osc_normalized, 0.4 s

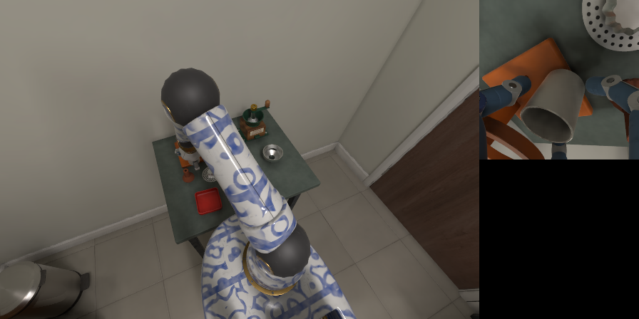R 572 87 48, 38 -1 -93, -44 88 -19, 66, tips 0 -42 146, 35 20 146, -35 20 146. Base. Head -24 55. Camera 6 121 782, 52 -24 -82, -41 -91 0

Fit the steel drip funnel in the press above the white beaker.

[0.020, -0.002, 0.017, -0.003, -0.006, 0.000, -0.14, 0.000, -0.051, 0.000, 0.046, 0.027, 0.000, -0.045, 0.027, 0.000, 0.000, 0.000, 0.000, 0.000, 0.000]
